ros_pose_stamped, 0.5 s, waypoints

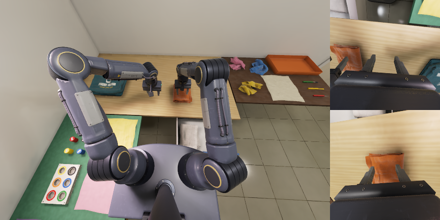R 587 -102 861, -1 -11 -99, 0 99 -11, 61. L 512 105 933, 14 0 -99, -1 100 0, 54. Base. Head 3 60. Camera 40 4 1545, 49 3 -87, 5 -100 0
right_pose: {position: {x: 0.5868, y: -0.1024, z: 0.8614}, orientation: {x: 0.001, y: -0.999, z: 0.053, w: 0.005}}
right_gripper: {position: 0.0609}
left_pose: {position: {x: 0.5120, y: 0.1051, z: 0.9328}, orientation: {x: -0.003, y: 0.997, z: 0.000, w: 0.071}}
left_gripper: {position: 0.0543}
base: {forward: 0.0000, left: 0.0000, turn_left: 0.000}
head: {pan: 0.051, tilt: 1.052}

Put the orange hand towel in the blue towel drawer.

right_pose: {position: {x: 0.6569, y: -0.0610, z: 0.8425}, orientation: {x: 0.001, y: -0.998, z: 0.058, w: 0.001}}
left_pose: {position: {x: 0.5123, y: 0.1052, z: 0.9326}, orientation: {x: -0.003, y: 0.997, z: 0.000, w: 0.071}}
head: {pan: 0.054, tilt: 1.052}
